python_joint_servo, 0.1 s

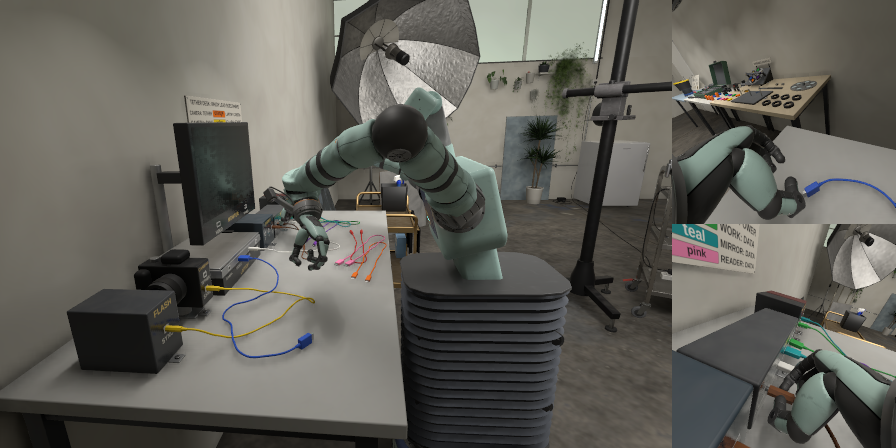R joints 126 46 -124 89 -131 95 -35, 656 -243 43, 50 -5 -86, -9 -100 0, 1, tips 14 29 90, 16 46 92, 5 38 52. L joints 150 80 -138 117 -133 136 -29, 439 410 142, 29 41 -87, 82 -57 0, 13, tips 14 -22 90, 14 -57 92, 5 -37 62. Torso joints 133. Base. Camera 302 1064 423, 10 -96 -27, -99 -10 -2
right.servo_j([2.195, 0.806, -2.164, 1.551, -2.283, 1.656, -0.616])
right.gripper.move(0.001)
right.move_thumb(0.014, 0.029, 0.090)
right.move_index(0.016, 0.046, 0.092)
right.move_middle(0.005, 0.038, 0.052)
left.servo_j([2.619, 1.398, -2.401, 2.049, -2.313, 2.380, -0.508])
left.gripper.move(0.013)
left.move_thumb(0.014, -0.022, 0.090)
left.move_index(0.014, -0.057, 0.092)
left.move_middle(0.005, -0.037, 0.062)
torso.move(0.133)
base.move(0.000, 0.000, 0.000)

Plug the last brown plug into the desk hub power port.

right.servo_j([2.180, 0.791, -2.157, 1.504, -2.274, 1.653, -0.623])
right.gripper.move(0.000)
right.move_thumb(0.019, 0.051, 0.075)
right.move_index(0.021, 0.026, 0.075)
left.servo_j([2.612, 1.394, -2.398, 2.042, -2.311, 2.376, -0.509])
